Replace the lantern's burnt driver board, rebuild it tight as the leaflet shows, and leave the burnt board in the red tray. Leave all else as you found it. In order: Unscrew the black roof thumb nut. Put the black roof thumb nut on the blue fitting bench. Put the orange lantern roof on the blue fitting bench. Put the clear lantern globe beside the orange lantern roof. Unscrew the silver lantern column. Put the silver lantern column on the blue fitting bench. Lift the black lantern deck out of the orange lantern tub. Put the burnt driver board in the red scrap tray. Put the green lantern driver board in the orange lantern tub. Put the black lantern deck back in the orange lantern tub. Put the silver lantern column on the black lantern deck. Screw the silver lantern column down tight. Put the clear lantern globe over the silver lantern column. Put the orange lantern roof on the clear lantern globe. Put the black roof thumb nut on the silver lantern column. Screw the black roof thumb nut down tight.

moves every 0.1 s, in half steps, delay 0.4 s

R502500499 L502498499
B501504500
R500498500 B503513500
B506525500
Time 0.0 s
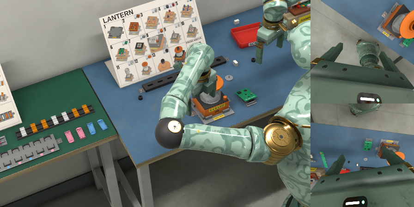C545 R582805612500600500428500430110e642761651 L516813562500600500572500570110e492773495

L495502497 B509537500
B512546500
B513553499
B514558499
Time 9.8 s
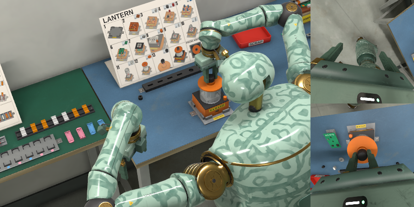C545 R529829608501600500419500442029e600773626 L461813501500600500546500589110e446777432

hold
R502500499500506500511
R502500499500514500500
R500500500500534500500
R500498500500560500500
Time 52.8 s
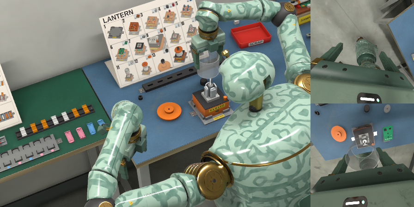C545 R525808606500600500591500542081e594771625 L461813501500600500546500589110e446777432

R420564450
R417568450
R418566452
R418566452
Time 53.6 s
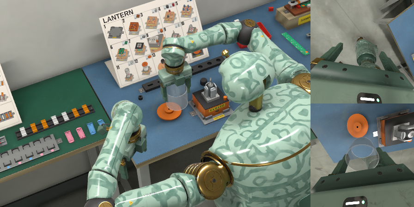C545 R494831588501600500591499542081e562783618 L461813501500600500546500589110e446777432

R473568484
R489552494
R498530501
R501514502
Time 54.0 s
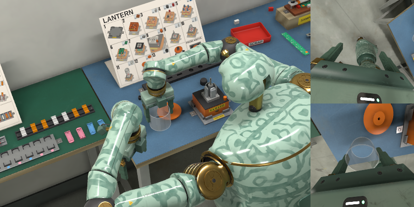C545 R479847578501600500591499542081e547793607 L461813501500600500546500589110e446776432

R501506502
hold
hold
R502504499
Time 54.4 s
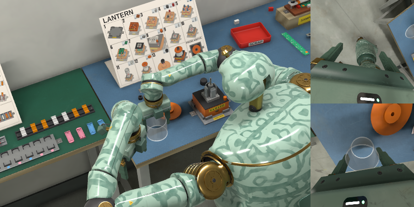C545 R476857577500600500591500542081e544800604 L461813501500600500546500589110e446776432

R502502499500500500514
hold
hold
hold
R500494500
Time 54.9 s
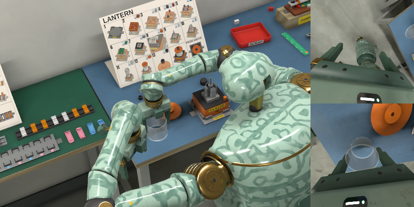C545 R476857577500600500591500542084e544800604 L461813501500600500546500589110e446776432

R500476500
R502452499
R503436500
R508428503500504500489
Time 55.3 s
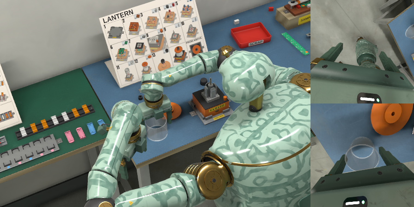C545 R476857577500600500591500542095e544800604 L461813501500600500546500589110e446776432

R526428515500526500500
R549434529499548498472
R575442544499572498500
R593450552499590498480e577496561
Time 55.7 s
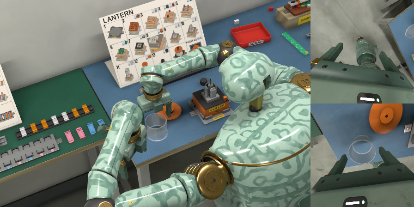C545 R476847577500600500591500541095e544795605 L461813501500600500546500589110e446776432

R600454557502598499500e585502558
R601456558500602497485
R600460557499600498500
R595468555499594498500
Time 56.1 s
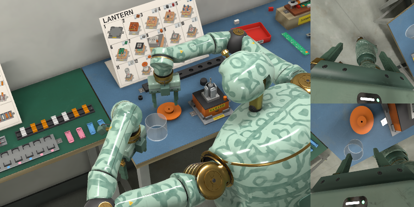C545 R491832586499600500600501491045e557788616 L461813501500600500546500589110e446777432

R582478548500580497500
R565488539500566497500
R557498532500560497500
R556508531499556498500
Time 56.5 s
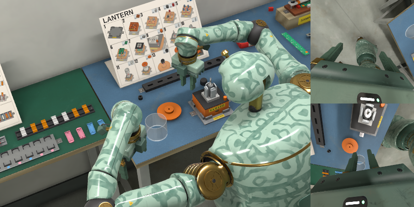C545 R512823598499600500567500426030e577788626 L461813501500600500546500589110e446777432

R542520524499540498500
R525530513500524497500
R510522505
R504506502500502500500
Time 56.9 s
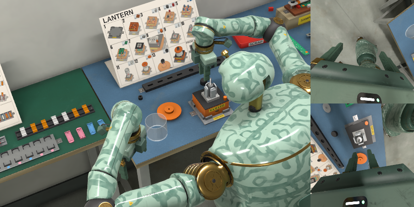C545 R526822606500600500526500403030e591791629 L461813501500600500546500589110e446777432

hold
hold
R499518498
R499538498500498500500
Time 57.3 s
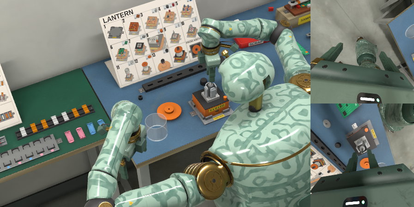C545 R529826608501600500515500401030e594794629 L461813501500600500546500589110e446777432

R500544500
R500538500
R502522499
R502506499500500500470
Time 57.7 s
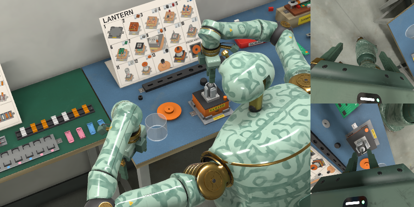C545 R529829608500600500515500401030e595795629 L461813501500600500546500589110e446777432

hold
hold
hold
R500498500500494500500
